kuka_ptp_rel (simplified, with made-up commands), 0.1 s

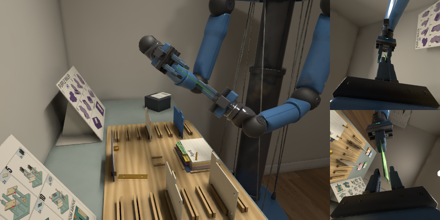R joints 31 11 122 81 -105 7, 485 -214 342, 42 86 -29, -39 46 80, 28. L joints -27 8 82 125 -64 -38, 452 -155 294, 5 -85 52, 38 -46 -80, 2. Torso joints 707. Base. Camera 1171 103 489, -82 -45 -36, -49 87 1

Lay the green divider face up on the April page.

R: PTP_REL {A1 0.43, A2 0.70, A3 -0.20, A4 0.41, A5 -0.39, A6 0.47}
L: PTP_REL {A1 0.37, A2 -0.45, A3 -0.05, A4 0.09, A5 -0.58, A6 -0.21}
L: GRIP(0.3)
